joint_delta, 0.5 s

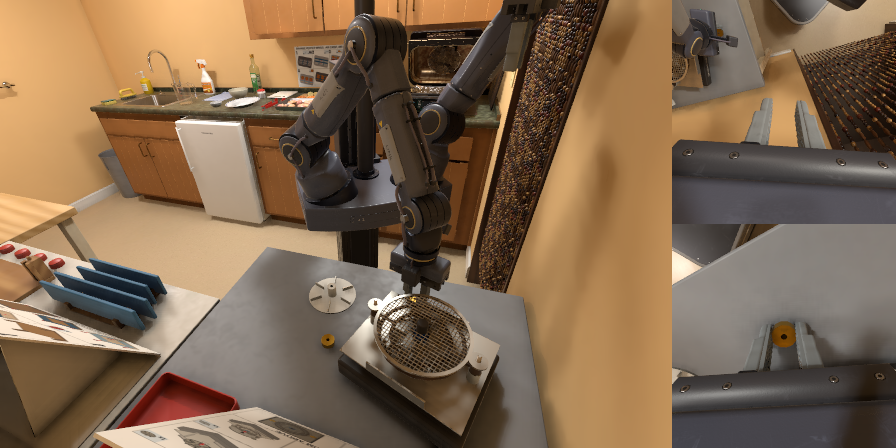R joints -42 59 -31 98 14 36 64, 458 -40 15, 0 0 -100, 80 61 0, 24. L joints 25 14 73 77 -29 113 79, 353 159 453, 0 0 -100, -61 79 0, 24. Torso joints 570. Base. Camera 884 -286 539, -82 15 -56, 22 97 -6

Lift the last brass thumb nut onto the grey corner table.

R500501501501500499500514 L499501500499500501500500 B500500500
